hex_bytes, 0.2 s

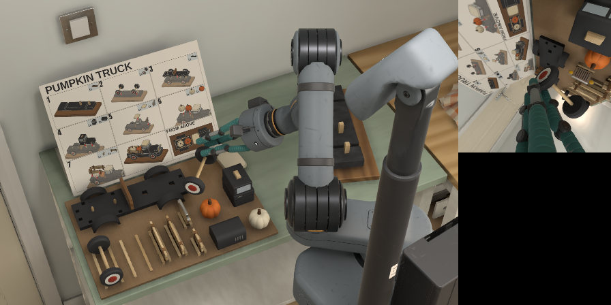R -89 1337 1265, -79 57 22, 55 82 -16, 19. Base. Camera 1519, -2 73 68, 100 2 0

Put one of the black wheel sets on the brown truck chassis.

9DA8BC6A07FA9768E6F2D800800800
